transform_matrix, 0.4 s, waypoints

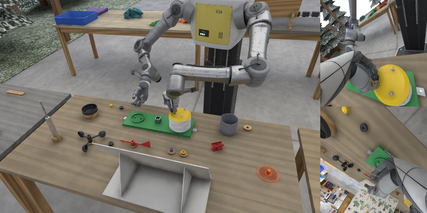R 621 -217 130, 94 30 16, 15 6 -99, 19, tips 16 33 134, 26 68 136, 6 69 135, -11 43 71. L 577 11 123, -1 1 -100, 62 79 1, 23, tips 15 -31 133, 26 -69 135, 7 -70 136, -11 -46 61. Base. Camera 1369 545 847, -64 -50 -59, -57 82 -7
right matrix: 0.306 0.148 0.940 0.621 -0.952 0.064 0.300 -0.217 -0.016 -0.987 0.160 0.130; gripper: 0.019; thumb: 0.016 0.033 0.134; index: 0.026 0.068 0.136; middle: 0.006 0.069 0.135; ring: -0.011 0.043 0.071
left matrix: -0.787 0.616 -0.007 0.577 0.616 0.787 0.013 0.011 0.013 0.006 -1.000 0.123; gripper: 0.023; thumb: 0.015 -0.031 0.133; index: 0.026 -0.069 0.135; middle: 0.007 -0.070 0.136; ring: -0.011 -0.046 0.061
base: 0.000 0.000 0.000

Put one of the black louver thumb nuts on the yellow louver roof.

right matrix: 0.305 0.147 0.941 0.621 -0.952 0.064 0.299 -0.218 -0.016 -0.987 0.160 0.129; thumb: 0.015 0.033 0.134; index: 0.026 0.069 0.135; middle: 0.006 0.068 0.135; ring: -0.011 0.044 0.070
left matrix: -0.969 -0.246 -0.003 0.577 -0.246 0.969 0.003 0.010 0.002 0.004 -1.000 0.122; gripper: 0.027; thumb: 0.015 -0.028 0.134; index: 0.026 -0.072 0.135; middle: 0.007 -0.072 0.135; ring: -0.011 -0.045 0.063
